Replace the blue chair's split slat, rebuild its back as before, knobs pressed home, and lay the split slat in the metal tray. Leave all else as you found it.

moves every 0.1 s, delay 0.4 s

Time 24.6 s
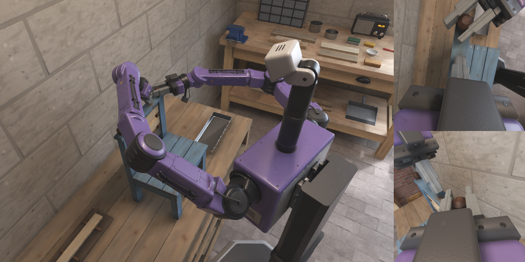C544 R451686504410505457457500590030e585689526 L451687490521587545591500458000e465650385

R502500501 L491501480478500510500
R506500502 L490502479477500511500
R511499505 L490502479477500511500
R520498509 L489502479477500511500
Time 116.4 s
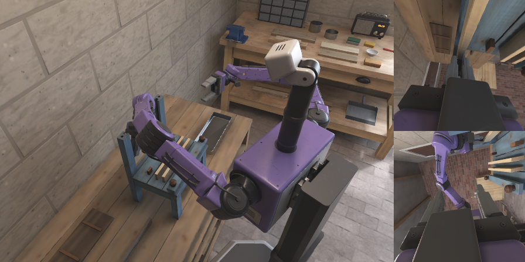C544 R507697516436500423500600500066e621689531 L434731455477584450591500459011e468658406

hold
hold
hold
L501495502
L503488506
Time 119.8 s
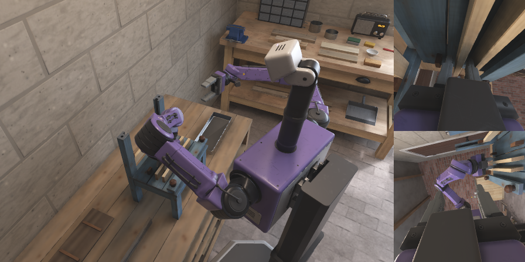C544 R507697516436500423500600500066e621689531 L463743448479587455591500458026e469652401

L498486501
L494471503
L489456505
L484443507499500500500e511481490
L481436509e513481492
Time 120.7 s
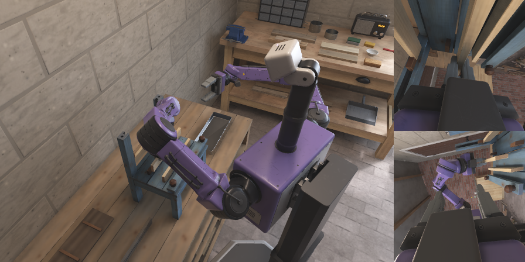C544 R507697516436500423500600500066e621689531 L459726450479587454591499458011e473646398

L478433510e519489511
L476436511499500501500e518494516
L474448512
L472466513
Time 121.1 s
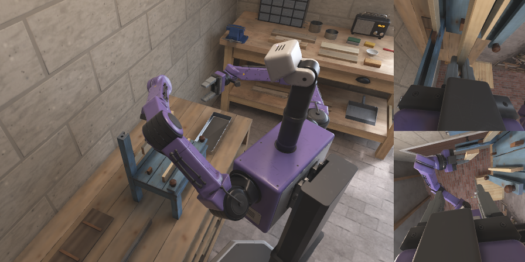C544 R507697516436500423500600500066e621689531 L452706453479586454591500458011e476642397

L473486513
L476503511
L482510507
L490509503
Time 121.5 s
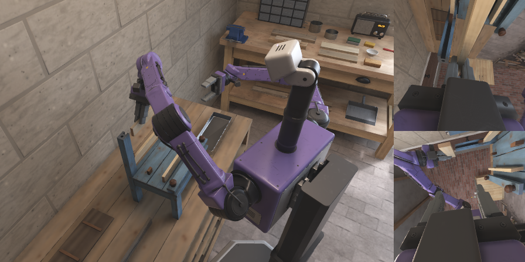C544 R507697516436500423500600500066e621689531 L445686457479586453591500458011e482639402

hold
hold
hold
hold
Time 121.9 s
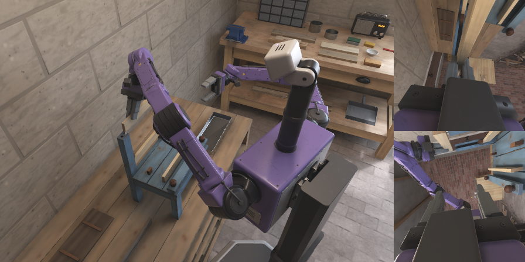C544 R507698516436500423500600500066e621689531 L437686460479585453591500458011e482644409

L500502500
L500504500
L501506500
L501506500
L501505501
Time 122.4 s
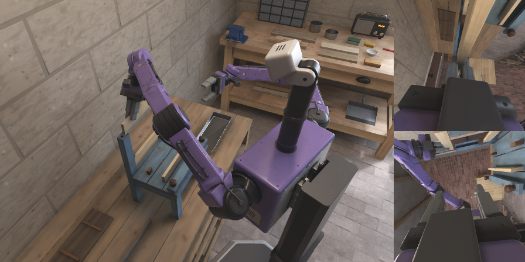C544 R507697516436500423500600500066e621689531 L437686460478586453591500458011e481644409

L500504501
L500504501
L500505501501500499500
L500508500502500499500
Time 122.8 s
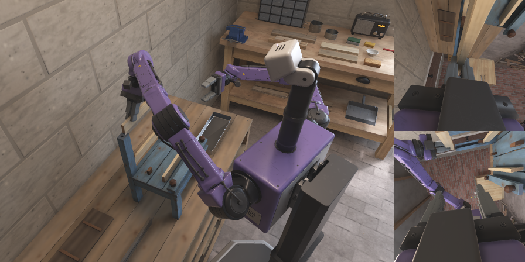C544 R507697516436500423500600500066e621689531 L437688460478586453591500458011e481645409

L500512499
L500518499
L500524499
L500533500e487510495
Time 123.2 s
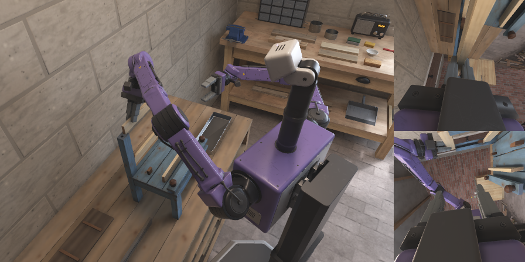C544 R507697516436500423500600500066e621689531 L437689461478586453591500458011e481645409

L500540500
L500546500
L500548499
L501545499
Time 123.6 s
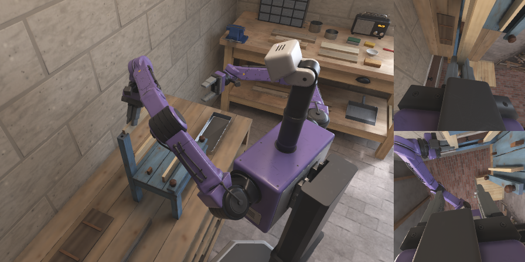C544 R507697516436500423500600500066e621689531 L437694460479586454591500458011e479646407

L501539500
L501528500
L500519500501500500500
hold
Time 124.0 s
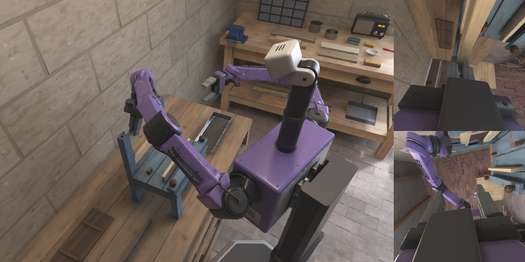C544 R507697516436500423500600500066e621689531 L437709460479586454591500458011e474650407

hold
hold
L500501500500500500517
hold
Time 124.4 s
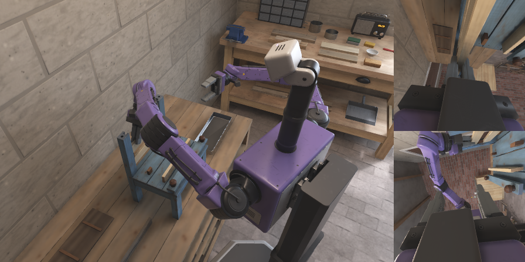C544 R507697516436500423500600500066e621689531 L437720460479587455591500458011e472654407

hold
hold
L500498500
L500490500e499499498
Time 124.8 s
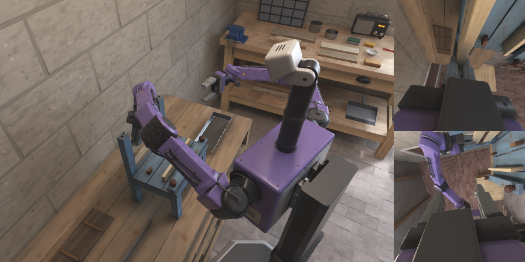C544 R507697516436500423500600500066e621689531 L437721460479587455591500458027e472654407

L500482500
L501476500502500499500
L503476502505500497500
L509481506509500495500
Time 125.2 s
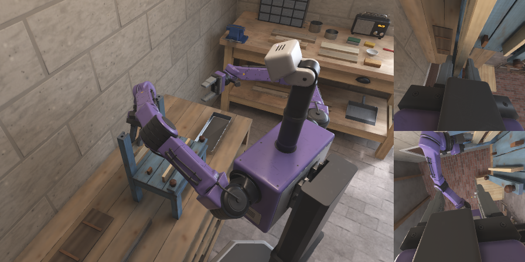C544 R507697516436500423500600500066e621689531 L437721460479587455591500458028e472654407

L517488512513500494500
L527495518517500492500
L533499523520500491500
L537503525521500490500e489500479
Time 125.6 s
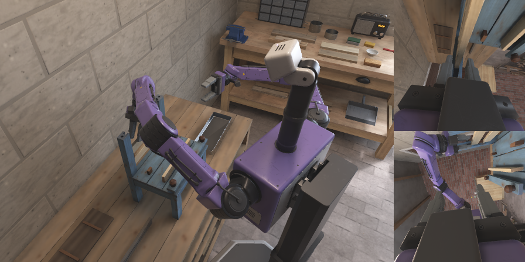C544 R507697516436500423500600500066e621689531 L437713461480588457591500458028e472652405

L536507525522500489500
L533513523522500489500
L529519521522500489500
L525526519522500489500
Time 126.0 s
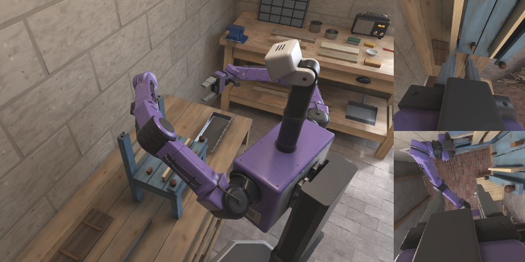C544 R507697516436500423500600500066e621689531 L447712468490597478591500458028e470649398

L522532517522500489500
L519535515522500489500
L517537514522500490500e478530474
L516537513522500490500
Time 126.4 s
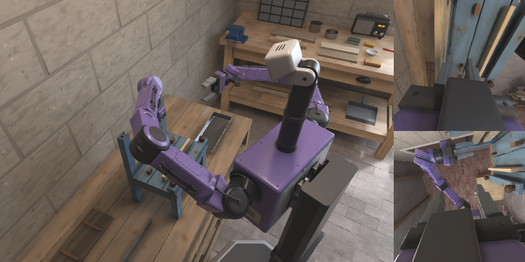C544 R507697516436500423500600500066e621689531 L457717475501600503591500458028e465652391

L515536512521500490500
L513529510517500492500
L510522507513500494500
L506513504508500496500
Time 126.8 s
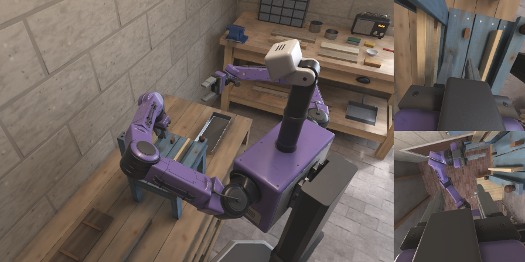C544 R507697516436500423500600500066e621689531 L463727480511596524591500458028e460658385

hold
hold
hold
hold
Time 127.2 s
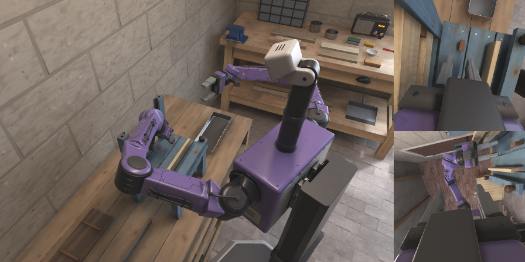C544 R507697516436500423500600500066e621689531 L467737483519589542591500458028e455667379

L502506502
L503512505
L505519509
L506522511
L506522511
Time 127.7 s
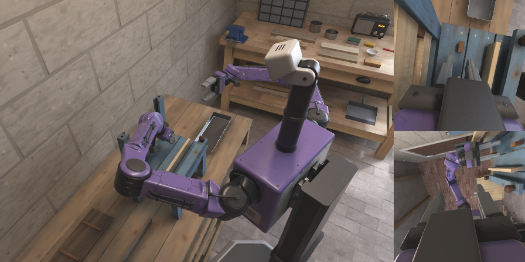C544 R507697516436500423500600500066e621689531 L467738484521587544591500458028e454669378

L505518509500499501500
L503511505
hold
hold
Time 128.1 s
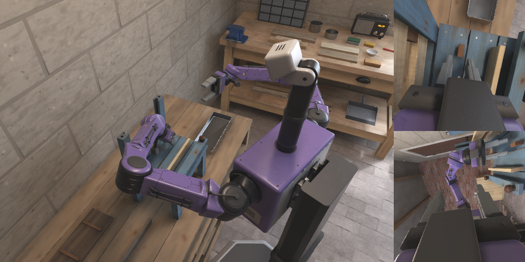C544 R507697516436500423500600500066e621689531 L469744486521587544591500458028e454670382

L500500500
hold
hold
L500500500500500500472
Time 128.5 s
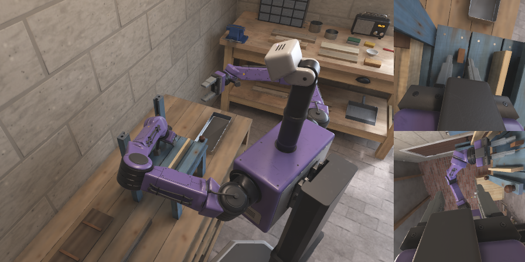C544 R507697516436500423500600500066e621689531 L470747488520588544591500458028e455671385

hold
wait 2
L500495500
L500487500e500499497
L499472501
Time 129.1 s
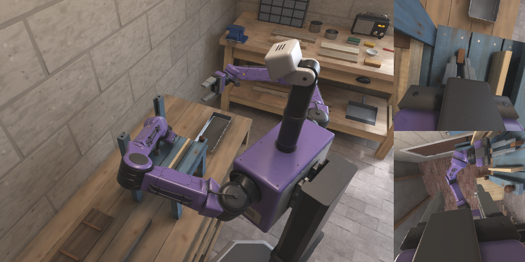C544 R507697516436500423500600500066e621689531 L470747488520588544591500458011e455671385

L497457502
L495444503
L493437504
L493434504e507480496
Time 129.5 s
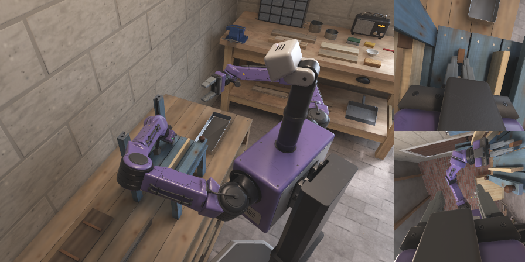C544 R507698516436500423500600500066e621689531 L470744488520588544591500458011e455670384

L493433504e508481499
L493432504e509481501
L493432504e510481504
L491434505
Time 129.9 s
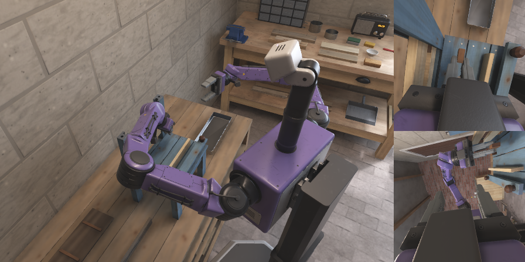C544 R507697516436500423500600500066e621689531 L468727489520588544591501459011e456665383

L487438508500501500500
L480450512
L473468516
L472486516
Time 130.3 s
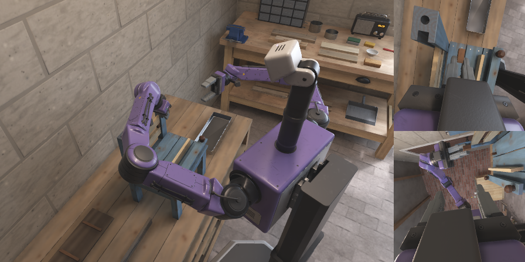C544 R507697516436500423500600500066e621689531 L466705491520588544591500458011e459659382

L476501513
L484506509
L492505504
hold
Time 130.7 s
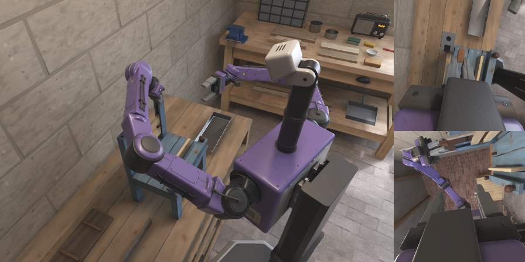C544 R507697516436500423500600500066e621689531 L459689494520588543590500457011e463654388

hold
hold
hold
L500503500
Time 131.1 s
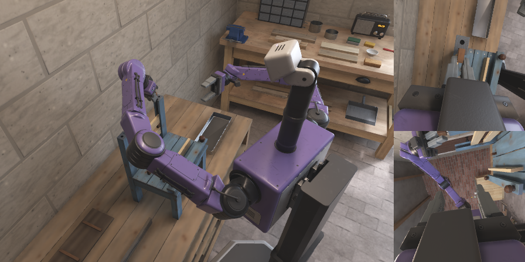C544 R507697516436500423500600500066e621689531 L454690497520588544591500457011e463656393

L501505500
L501507500
L501507500
L500509500500499499500
L500512500
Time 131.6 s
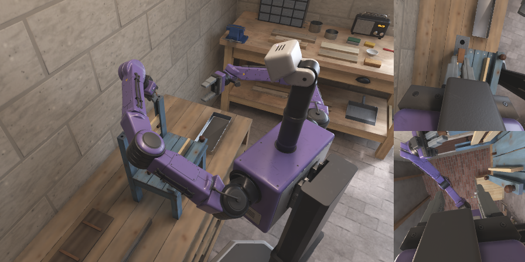C544 R507697516436500423500600500066e621689531 L454691497520588544591500458011e463656393

L500518499
L500525500
L500535499e491514497
L500542500e490517497
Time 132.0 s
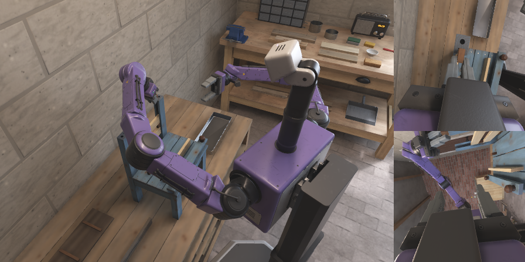C544 R507697516436500423500600500066e621689531 L454693497520588544591500458011e463657393

L500541500
L501534501
L501524502
L502515502
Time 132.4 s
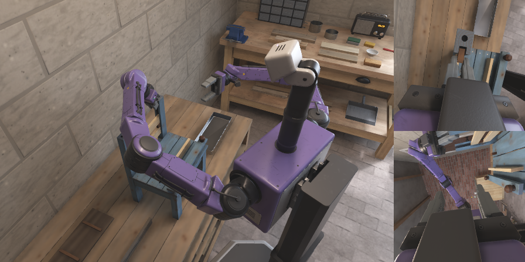C544 R507697516436500423500600500066e621689531 L454704497521588544591499458011e460661391

L502509502
L501504501
hold
hold
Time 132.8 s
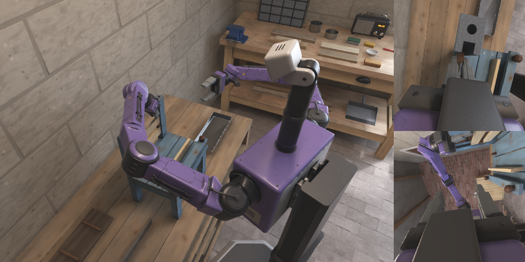C544 R507697516436500423500600500066e621689531 L454713498521587544591500458011e459663391

hold
L500500500500500500517
hold
hold
L500500500
